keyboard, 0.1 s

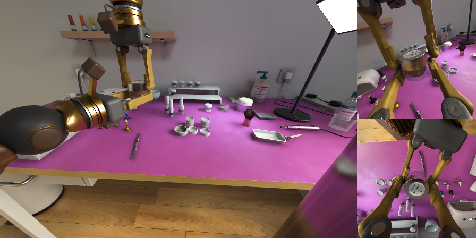R -111 65 334, 0 100 -1, -93 0 36, 61. L -113 100 334, 47 0 88, 88 0 -47, 51. Camera 282, 1 47 88, 100 -1 0

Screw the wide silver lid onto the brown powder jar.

R> a1 x25 L> x13
